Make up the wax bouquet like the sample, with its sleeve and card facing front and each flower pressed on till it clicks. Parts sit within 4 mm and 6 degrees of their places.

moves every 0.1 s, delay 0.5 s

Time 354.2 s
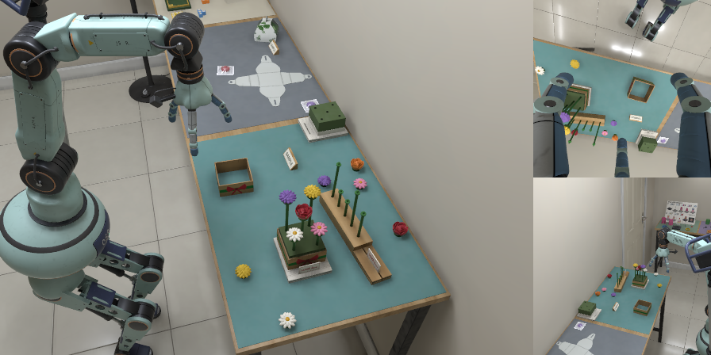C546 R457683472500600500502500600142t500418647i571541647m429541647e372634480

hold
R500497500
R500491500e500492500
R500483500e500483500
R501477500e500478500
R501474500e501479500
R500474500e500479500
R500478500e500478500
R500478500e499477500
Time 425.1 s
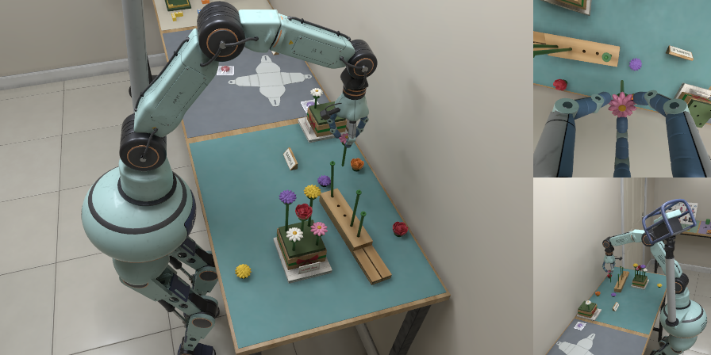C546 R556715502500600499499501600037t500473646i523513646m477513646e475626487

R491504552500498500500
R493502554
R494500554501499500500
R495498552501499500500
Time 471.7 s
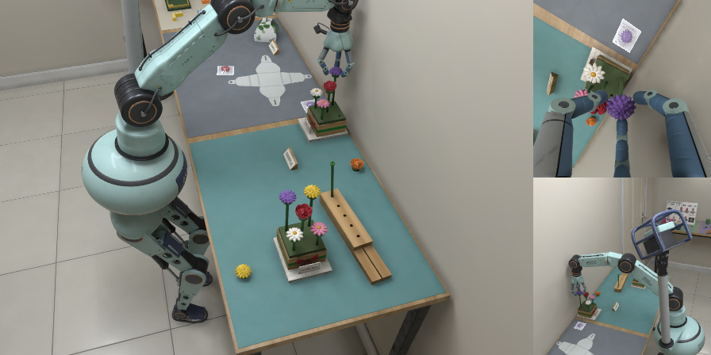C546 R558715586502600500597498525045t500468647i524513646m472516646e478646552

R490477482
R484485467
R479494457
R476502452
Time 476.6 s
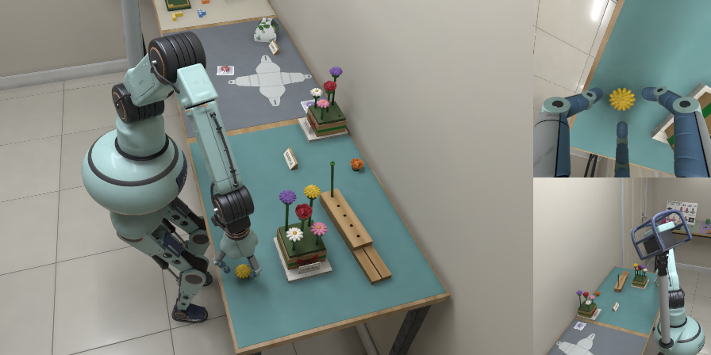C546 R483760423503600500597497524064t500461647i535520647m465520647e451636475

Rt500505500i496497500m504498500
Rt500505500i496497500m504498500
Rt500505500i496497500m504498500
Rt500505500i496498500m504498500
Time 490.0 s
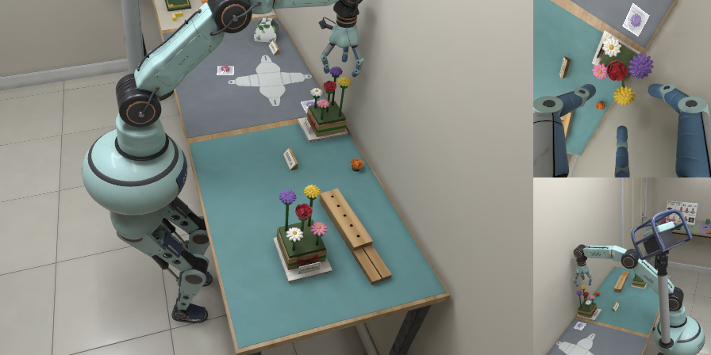C546 R559700572503600500597497525084t500450646i544525647m457525646e476640545

hold
hold
hold
hold
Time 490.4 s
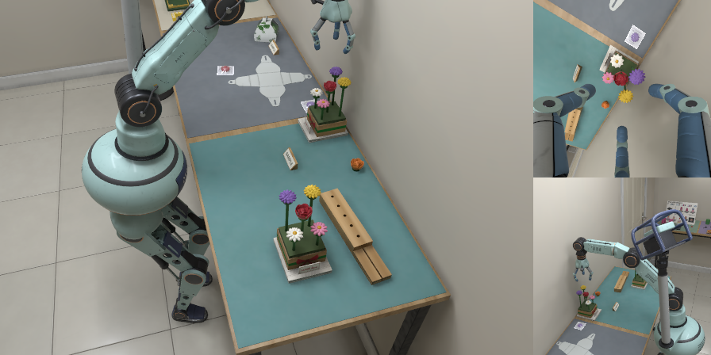C546 R551684578501600500597499525085t500450646i544525647m457525646e471636547

hold
hold
hold
hold
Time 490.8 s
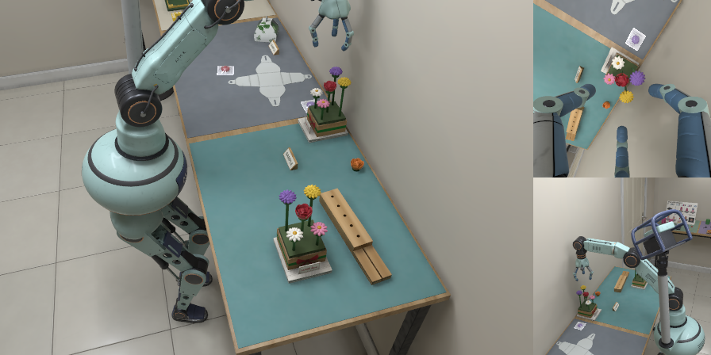C546 R551683578500600500597500525085t500450646i544525647m457525646e471636547

hold
hold
hold
hold
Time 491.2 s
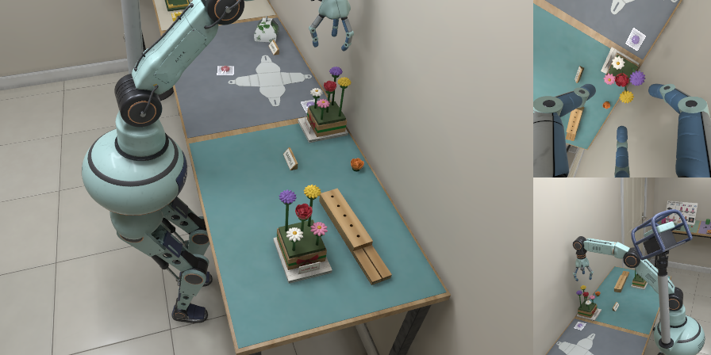C546 R551683578500600500597500525085t500450646i544525647m457525646e471636547

hold
hold
hold
hold
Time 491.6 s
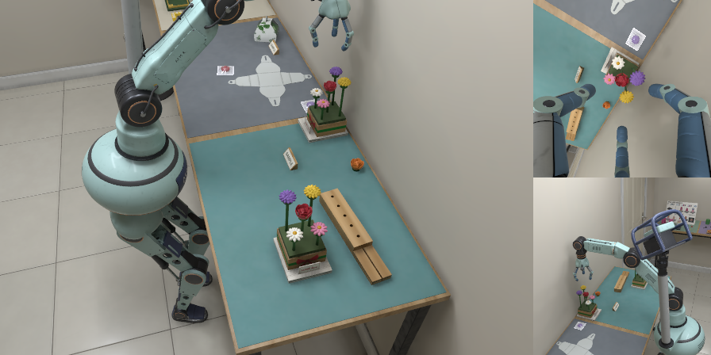C546 R551683578500600500597500525085t500450646i544525647m457525646e471636547

done
